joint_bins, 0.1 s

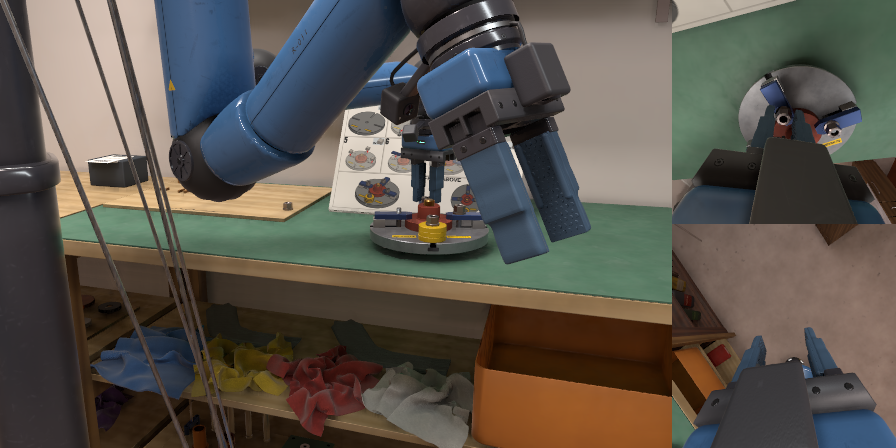R joints 72 -4 136 0 -104 0, 195 -574 226, 14 -43 -89, -95 -31 0, 57. L joints -15 30 66 0 -96 35, 595 78 80, 0 0 -100, 34 -94 0, 27. Torso joints 801. Base. Camera -117 -852 337, 46 85 -26, 88 -48 -1

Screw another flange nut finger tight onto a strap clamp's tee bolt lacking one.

128 128 128 128 128 128 155 128 128 128 128 127 173 74 128 128 128 128
